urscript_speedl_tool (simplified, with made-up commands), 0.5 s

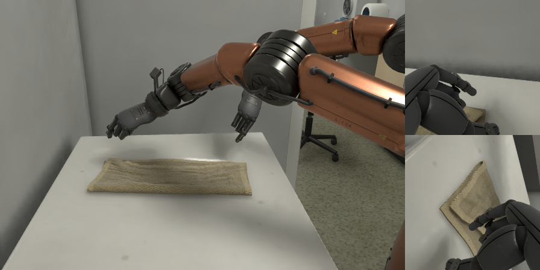R 97 361 866, -33 89 31, -25 24 -94, 30, tips 13 10 104, 13 69 105, 5 36 62, -9 34 56. L -204 357 853, -45 76 47, 73 1 68, 30, tips 13 -10 105, 13 -69 105, 6 -37 62, -9 -34 55. Camera 1289, 0 39 92, 100 0 0

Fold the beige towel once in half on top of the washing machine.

right: speedl(in_tool([-0.003, -0.007, -0.119, -0.37, 0.09, 0.12]), a=5)
right: rq_move(159)
right: set_thumb([0.000, 0.000, 0.000])
right: set_index([0.000, 0.000, 0.000])
right: set_middle([0.000, 0.000, 0.000])
right: set_ring([0.000, 0.000, 0.000])
left: speedl(in_tool([0.022, 0.063, -0.120, 0.00, 0.00, 0.00]), a=5)
left: rq_move(159)
left: set_thumb([0.000, 0.000, 0.000])
left: set_index([0.000, 0.000, 0.000])
left: set_middle([0.000, 0.000, 0.000])
left: set_ring([0.000, 0.000, 0.000])
